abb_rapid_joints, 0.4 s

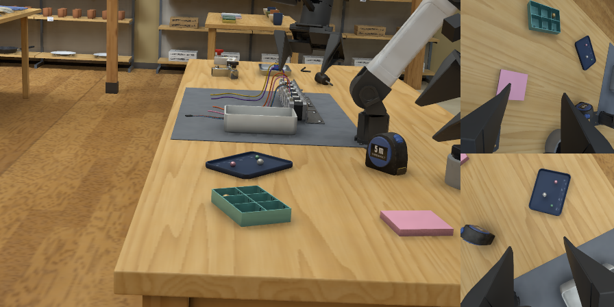R joints -17 -35 130 77 61 104, 243 -230 162, 26 43 -86, 87 -48 2, 75. L joints 68 -65 141 69 107 -116, 196 193 158, 47 -40 -79, -8 -91 42, 75. Camera 669 1071 341, -22 -94 -25, -98 21 5
T_ROB_R: MoveAbsJ [-16.7,-35.4,130.0,77.2,60.9,104.1], vmax, fine, tool0;
T_ROB_R: g_MoveTo 75.0;
T_ROB_L: MoveAbsJ [68.2,-64.8,141.4,68.5,106.6,-115.6], vmax, fine, tool0;
T_ROB_L: g_MoveTo 75.0;

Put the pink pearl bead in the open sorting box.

T_ROB_R: MoveAbsJ [-9.4,-31.5,128.7,70.4,64.4,97.2], vmax, fine, tool0;
